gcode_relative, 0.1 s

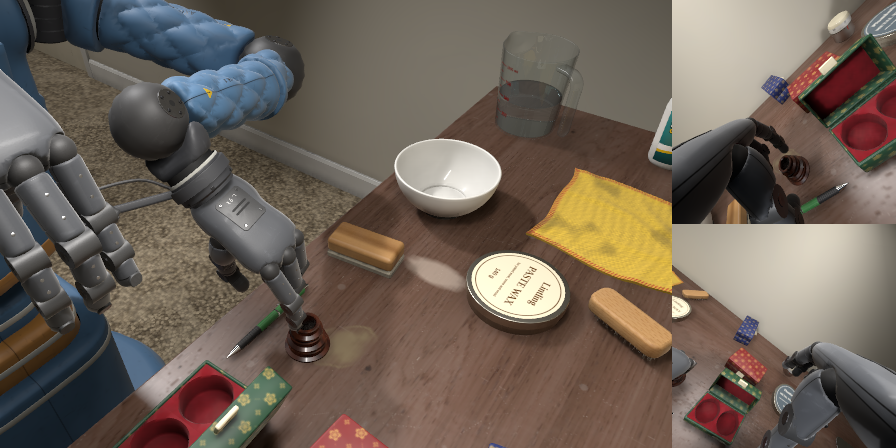R 596 -29 287, 0 0 -100, 100 0 0, 96, tips 17 -13 122, 29 106 124, 6 107 125, -18 107 121. L 594 152 72, 1 14 -99, -99 -10 -3, 38, tips 17 -12 113, 27 -88 124, 6 -44 75, -13 -40 67. Camera 921 -139 539, -48 60 -64, 79 61 -2

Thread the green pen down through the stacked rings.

T2 G91 G1 X-4.8 Y-2.5 Z-2.6 A2.0 B-0.1 C1.1 S24.4
T2 M100 (thumb) 0.0 -3.2 0.3
T2 M100 (index) -0.2 3.6 -3.1
